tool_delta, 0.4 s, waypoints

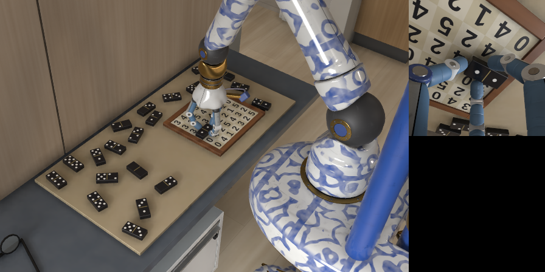R 56 961 1085, 0 100 1, -58 1 -81, 30, tips 0 -22 147, 21 12 147, -21 12 146. Base. Camera 995, 3 68 74, 100 -5 0

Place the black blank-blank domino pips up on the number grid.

R500500500500500500511t500493500i504502500m495503500 B500500500
